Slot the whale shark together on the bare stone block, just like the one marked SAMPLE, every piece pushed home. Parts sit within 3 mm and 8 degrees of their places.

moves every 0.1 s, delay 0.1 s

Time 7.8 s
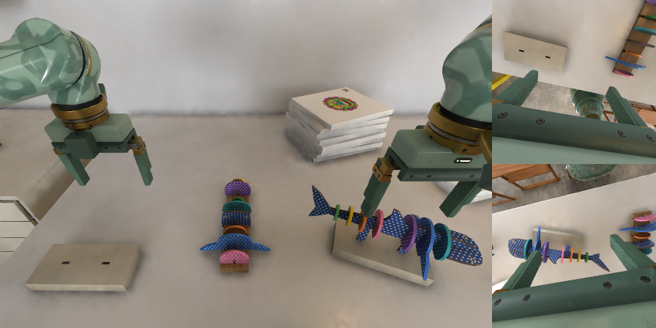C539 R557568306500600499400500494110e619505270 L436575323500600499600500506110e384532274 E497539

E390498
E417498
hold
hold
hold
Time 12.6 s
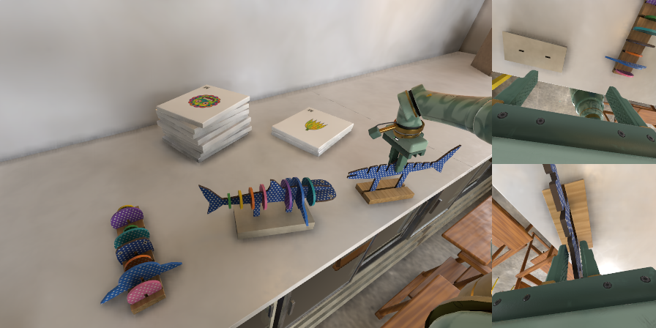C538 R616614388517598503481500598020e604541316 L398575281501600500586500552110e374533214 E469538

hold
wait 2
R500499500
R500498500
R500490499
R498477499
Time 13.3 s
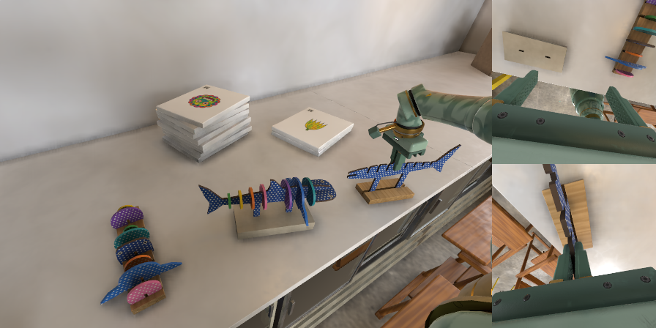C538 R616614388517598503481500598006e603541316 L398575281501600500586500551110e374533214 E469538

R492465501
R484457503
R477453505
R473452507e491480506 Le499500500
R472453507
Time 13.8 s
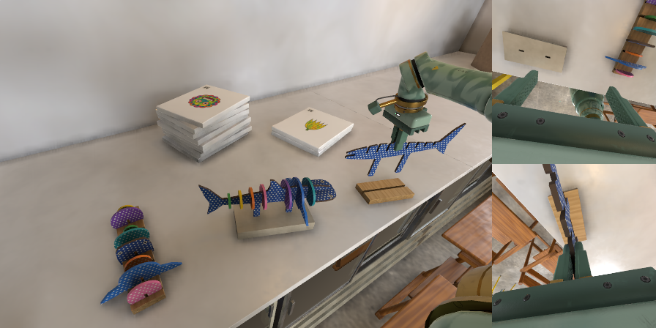C538 R609594389517598504481500598006e605535315 L398575281501600500586500552110e374533214 E469538

R472451506
R472452506
R473453506
R476460503
R480471497
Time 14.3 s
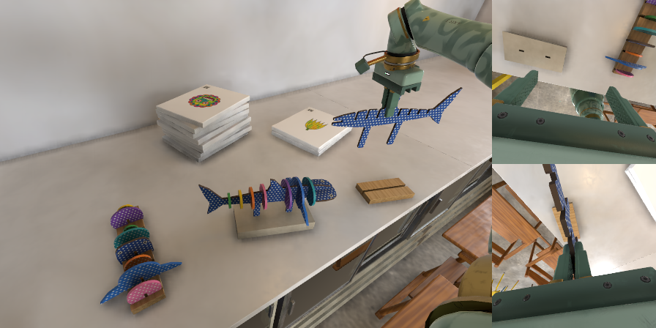C538 R594567393517598503481500598006e595522320 L398575281501600500586500552110e374532214 E469538

R487483494
hold
hold
R500500500
hold
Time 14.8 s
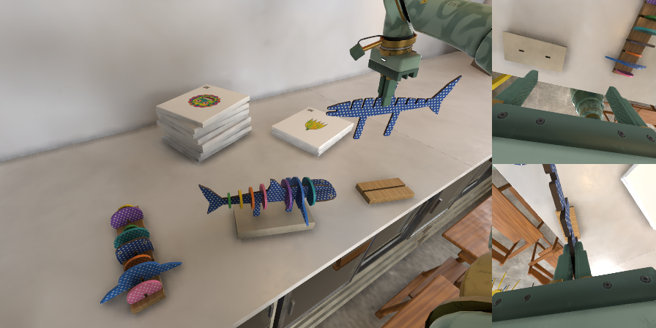C538 R591563391517598503481500598006e595520319 L398575281501600500586500551110e374532214 E469538

hold
hold
R500499499
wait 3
B501503500
B502510500
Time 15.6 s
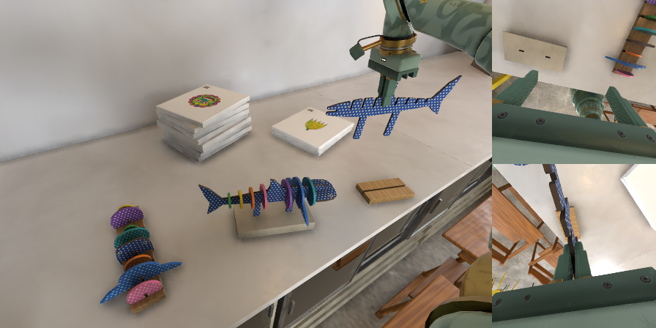C538 R590563391517598503481500598006e595520319 L398575281501600500586500552110e374532214 E469538

B503521500
B505533501
B507544501
B508552501
B509558501
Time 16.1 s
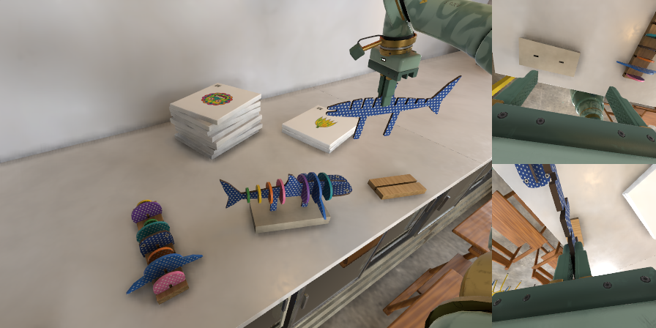C538 R590563391517598503481500598006e597520320 L398575281500600500586500552110e377532215 E469538

B510564502
B510567502
B510568502
B510566501
B510563501
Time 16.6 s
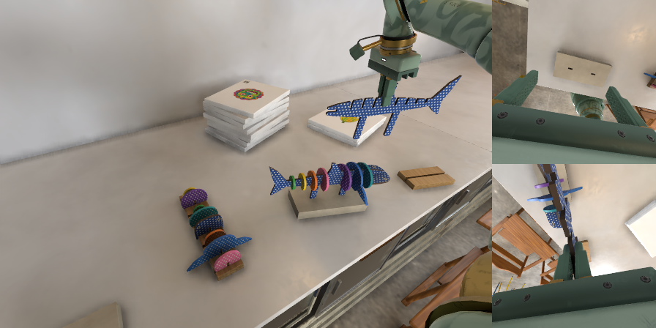C538 R591563391518598503481500598006e599520321 L398575281501600500586500551110e378532215 E469538

B508556501
B507549501
B506540501
B505529501
B503517501
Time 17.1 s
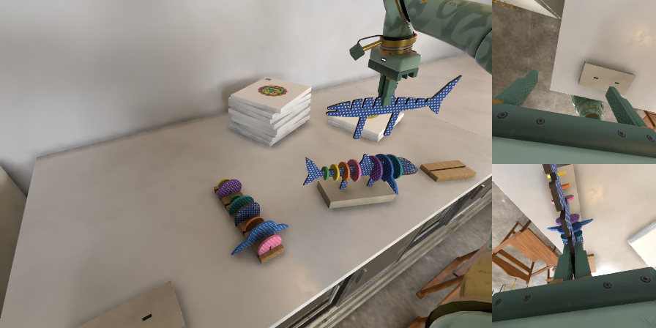C538 R591563391518598503481500598006e597520320 L398575281501600500586499551110e376532215 E469538

hold
hold
hold
R500499499
hold
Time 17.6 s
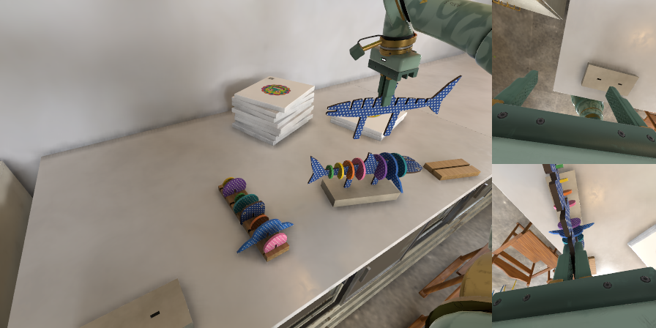C538 R590563391517598503481500598006e595520319 L398575281501600500586500552110e374532213 E469538

hold
hold
hold
R500498499 L500502499
Re499502500 L500505500e500497499
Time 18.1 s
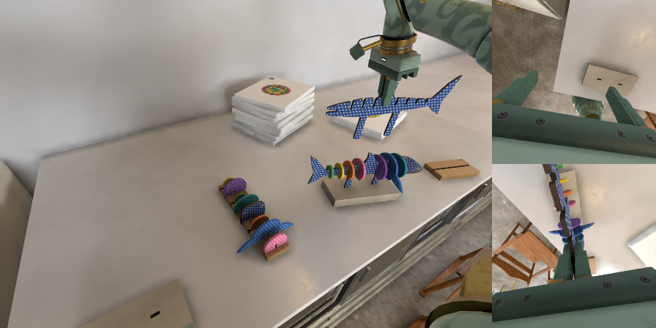C538 R591563391517598503481500598006e595520319 L398575281501600500586500552110e374532214 E469538

Re498505501 L500509500e499498499
Re498508501 L500513500e499503499
Re497509501 L500516500e498508499
Re496510502 L499518499e498511500
Re495510502 L499519499e497513500
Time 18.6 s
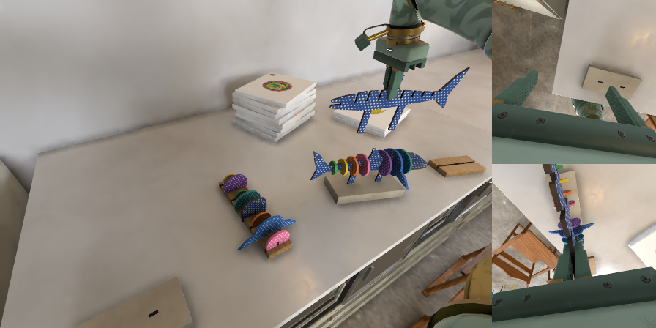C538 R592557390517598503481500598006e595516318 L399575280500600500586500552110e375527212 E469538

Re495510502 L500519500e497514501
Re495510502 L500519500e497515501
Re495509502 L501516500e498513501
R500500499e495507502 L501514499e498510500
Re496506501 L500510499e499507500
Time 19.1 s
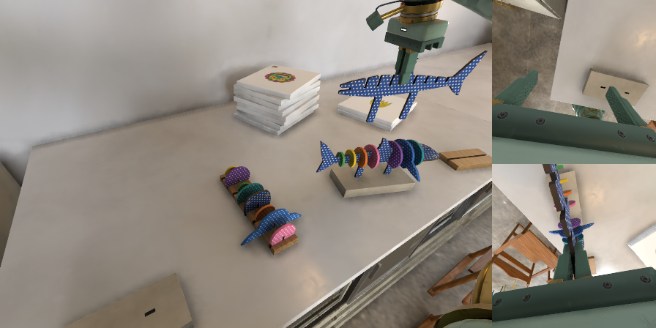C538 R593547387517598503481500598006e595512316 L400575277500600500586500552110e375525209 E469538

R500500499 L500505499e499504499
Le500499499
hold
hold
hold
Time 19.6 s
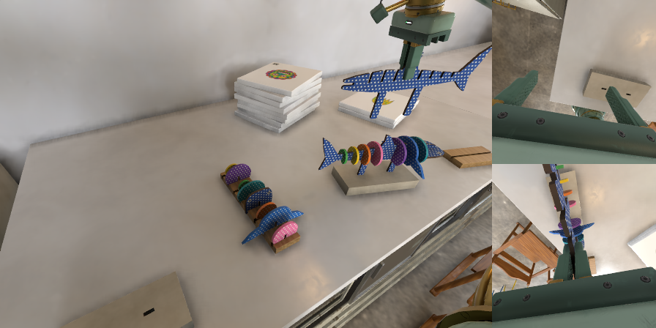C538 R594544386518598503481500598006e594511315 L401574276501600500586500552110e375523208 E469538

hold
R500499500 E503501
E522504
E552509
E583514
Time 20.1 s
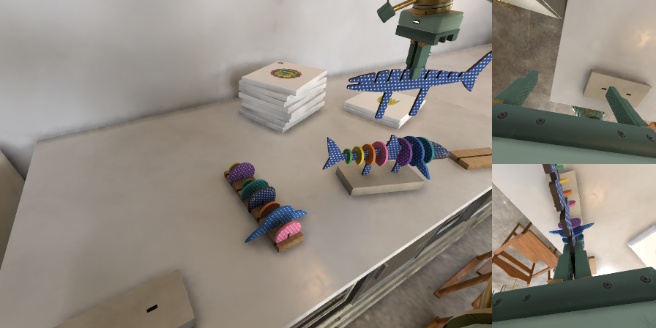C539 R600544382518598502485500599006e598510312 L403574280501600500588500548110e375523213 E471539

E602517
E600516
L500500499 E576512
hold
hold
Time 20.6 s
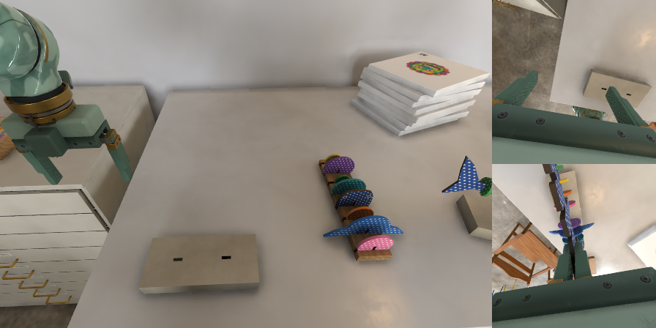C543 R660542323517598494530500595006e626508261 L438573319500600499600500504110e383521271 E498543

hold
hold
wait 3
R485499498500499500500 L487498506
R468499497500498500500 L473497514
R453503496499497500500e509507484 L461496520
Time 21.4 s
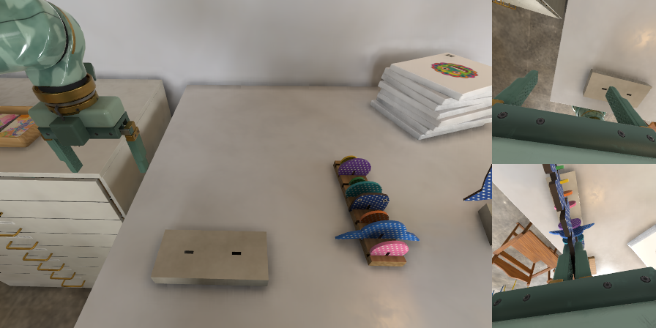C543 R661542317517598494534500594006e628508255 L440572322500600499600500500110e384521275 E500543

R446508495499497501500e510514488 L457495522
R443512496499497501500e508514492 L463496519
R444513496499497501500e504508496 L474497514
R443513495499497502500 L486498507
R442513495499497502500 L494499502
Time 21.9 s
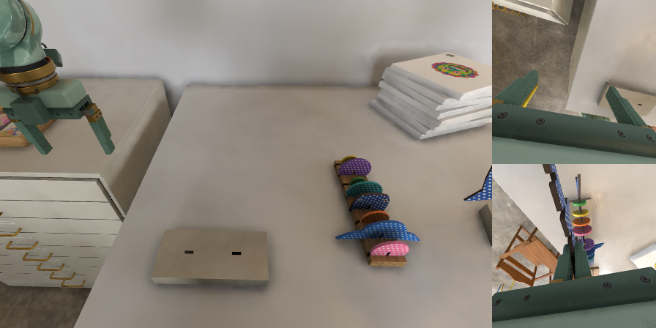C543 R635546315518598494529501596006e632513249 L422570332501600499600499500110e381524272 E500543

R442513495499497501500 L499499500
R443513495499497501500
R442513495499497501500
R442513495499497502500
R441513495499497502500
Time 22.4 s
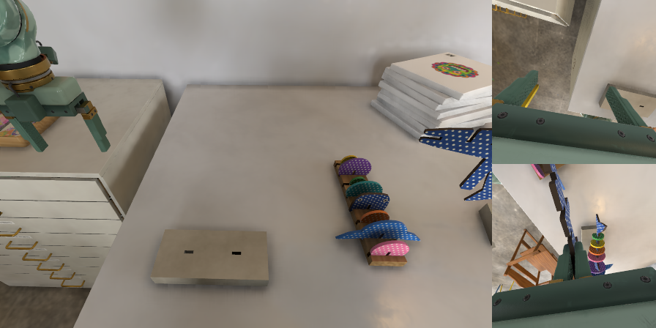C543 R606553312518598494523502597006e631514254 L420570333500600499600500500110e381524272 E500543

R441513495499497501500
R442513495499497501500
R442513495500497501500
R442514495500496502500
R442514495499496502500
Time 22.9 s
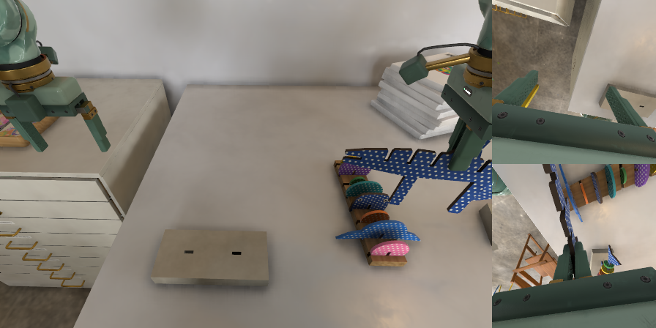C543 R576560310518598493518503598006e622514269 L420570333500600499600500500110e381524272 E500543

R442513495499497501500
R441513495499497501500
R441513495499497501500
R441513495499497501500
R442513495499497501500
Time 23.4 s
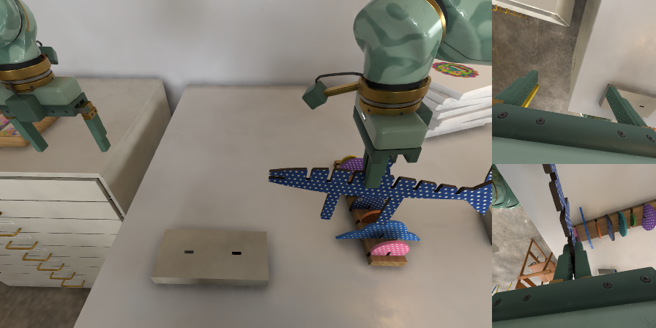C543 R546566307518598493512505599006e605516287 L420570333500600499600500500110e381524272 E500543

R442514495499497501500
R442514495499497501500
R441513495500496501500
R441513495500496502500
R443513494500497502500
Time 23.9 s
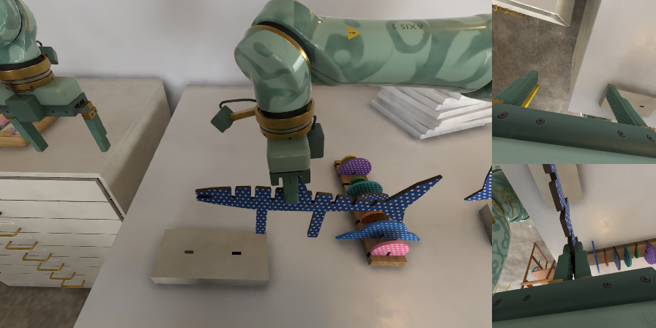C543 R517573305518598493506506600006e578520299 L420570333500600499600500500110e381524272 E500543

R443514495500498501500
R445514497500498501500
R454512498
R465509499500499501500
R481505500
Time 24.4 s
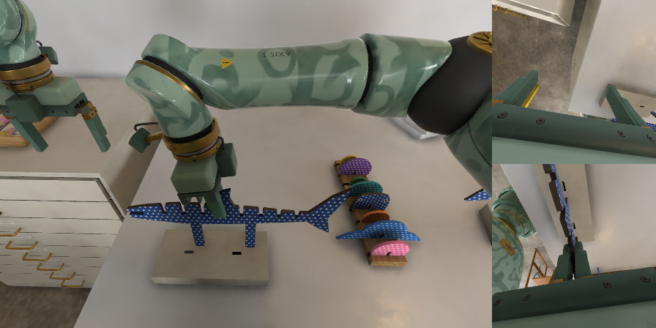C543 R489580303517598493502507600006e552524301 L420570333500600499600500500110e381524272 E500543

hold
hold
hold
R500500499
R500502498
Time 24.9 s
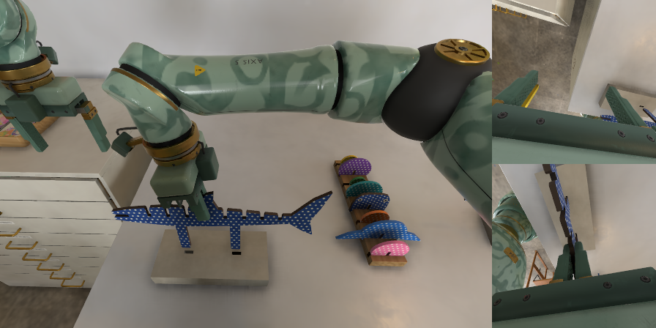C543 R484582303517598493502507600006e547525301 L420570333500600499600500500110e381524272 E500543

R500504498
R501505498
R501505498500500499500
R500505498
R500505498
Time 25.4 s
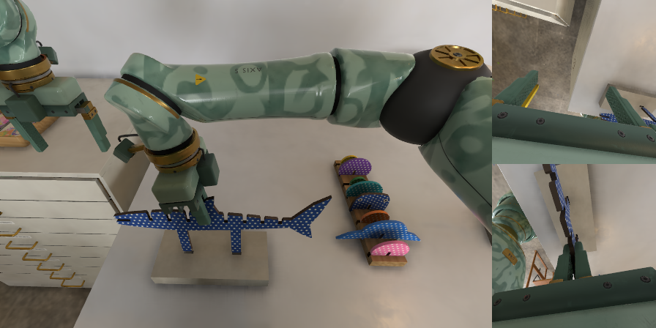C543 R485584303518598493502507600006e547526301 L420570333500600499600500500110e381524272 E500543

R500505498
R501505499
R500504499
R500502500
R500501501
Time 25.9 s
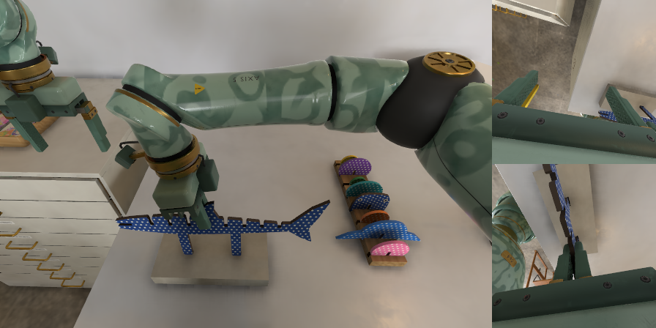C543 R484586302518598493502507600006e547528301 L420570333500600499600500500110e381524272 E500543

R500501502
R500501503
hold
R501502501503500500500
R501503498505500500500
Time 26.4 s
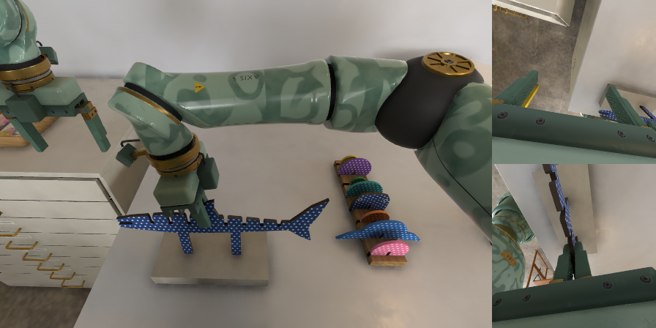C543 R484586303518598492502508600006e546528301 L420570333500600499600500500110e381524272 E500543

R500505497505500500500e501506501
R500506497504500500500
R501507497503500500500
R501499502499500500500
hold
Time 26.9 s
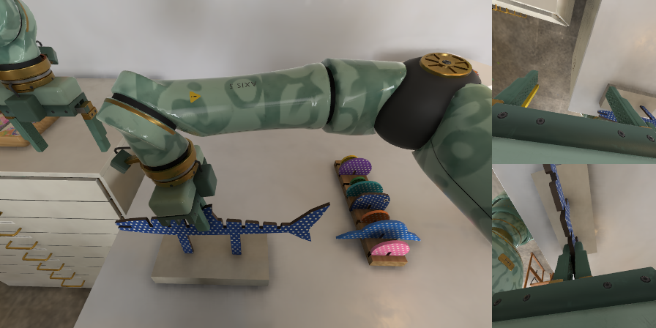C543 R484587302519598499502501600006e546528301 L420570333500600500600500500110e381524272 E500543

hold
hold
hold
hold
R500498500
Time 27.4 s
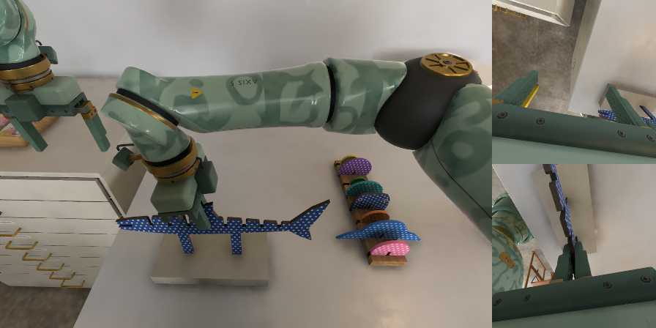C543 R484586302519598496502504600006e546528301 L420570333500600500600500500110e381523272 E500543

R500496500
R500495500500500501500
R501498500498500502500
R501501499
R501503499
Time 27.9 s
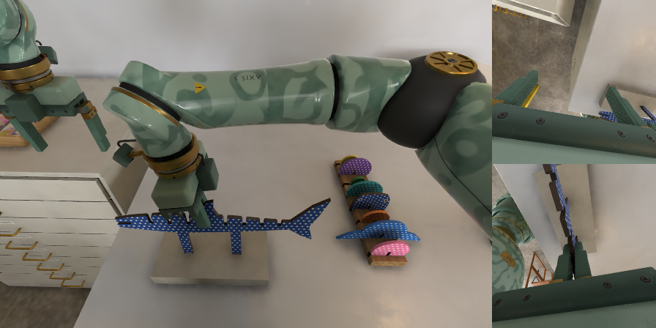C543 R484585302517598495502505600006e547528301 L420570333500600499600500500110e381523272 E500543

R500503499
R500502500
R500501501
R500501502
R500501503
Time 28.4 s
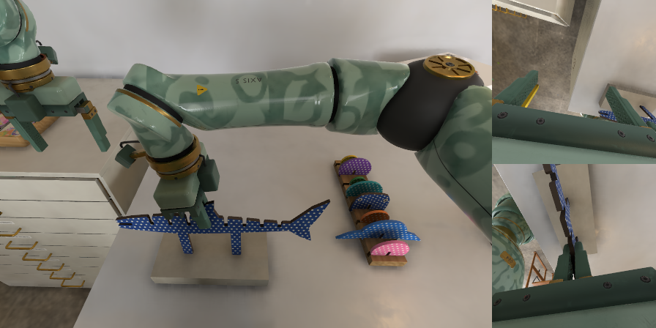C543 R484586303517598494502506600006e547529301 L420570333500600500600500500110e381524272 E500543

hold
R500501501503500500500
R500502499505500500500
R500503498506500500500
R500503498505500500500
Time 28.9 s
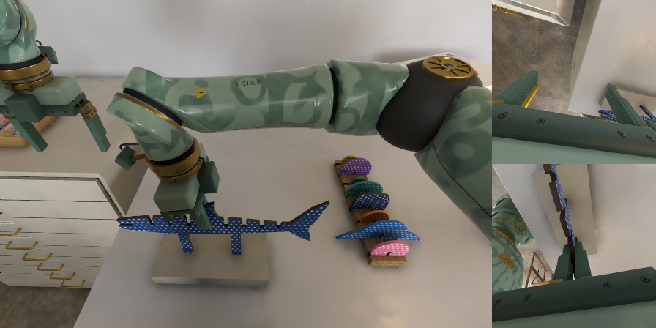C543 R484587302517598496502503600006e547529301 L420570333500600500600500500110e381524272 E500543

R500503498504500500500
R500504498
R500505499
R500506500
R501506500
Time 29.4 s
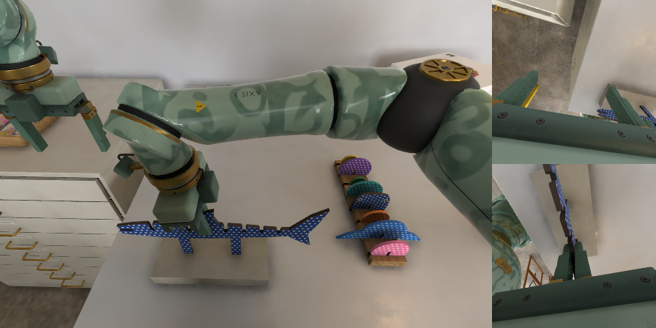C543 R484590301517599500502500600006e547530301 L420570333500600499600500500110e381524272 E500543

R501506500
R500506500
R500505500
R500506500
hold
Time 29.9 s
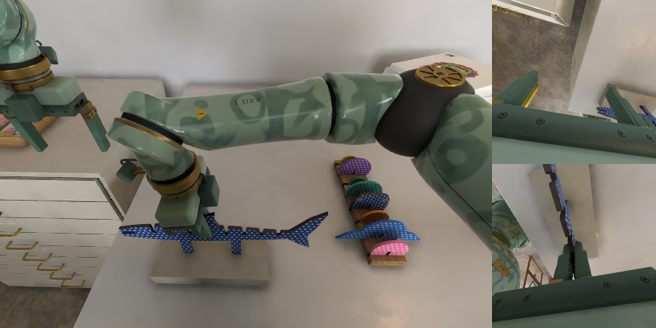C543 R484591301517599500502499600006e547531302 L420570333500600500600500500110e381524272 E500543

R500500500
hold
hold
R500500500
hold
